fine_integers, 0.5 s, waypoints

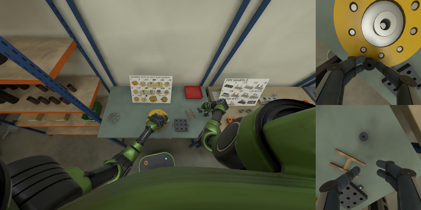R 444 -508 918, 0 0 -100, -71 -70 0, 35, tips 0 -27 146, 12 25 147, -12 26 147. L 406 -111 907, 0 1 -100, 54 -84 -1, 22, tips 0 24 145, 12 -15 146, -12 -15 147. Base. Head -11 60. Camera 98 -14 1828, 49 -9 -87, -19 -98 0
44371,-50820,91835,28970,-12112,-2,3503,0,-2665,14565,1152,2538,14661,-1151,2557,14669,40555,-11071,90675,-30071,-8849,38,2164,0,2365,14454,1152,-1503,14633,-1151,-1515,14679,0,0,0,-1862,10496

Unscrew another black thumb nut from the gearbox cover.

44422,-50878,91791,28970,-12113,0,3472,0,-2658,14569,1151,2538,14682,-1151,2514,14706,40615,-11209,90627,-30166,-8803,65,3647,0,2658,14544,1151,-2696,14619,-1151,-2583,14660,4,-2,-1,-1858,10496
